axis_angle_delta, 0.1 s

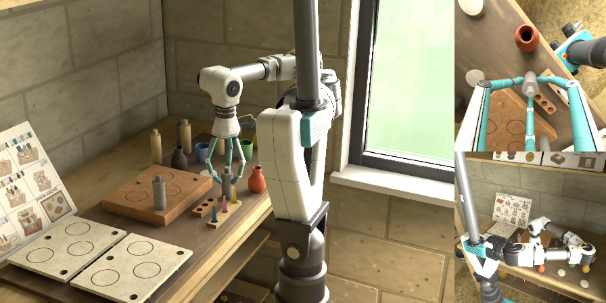R 326 -211 79, 0 0 -100, -31 95 0, 29, tips 0 -21 199, 19 10 199, -18 10 199. Base. Camera -429 1189 887, 43 -80 -41, -88 -47 -2

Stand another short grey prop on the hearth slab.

position: 0.9 0.1 2.5; gripper: 1.4; thumb: 0.0 0.8 -0.3; index: -1.3 -0.6 -0.4; middle: 1.3 -0.7 -0.4
base: 0.0 0.0 0.0
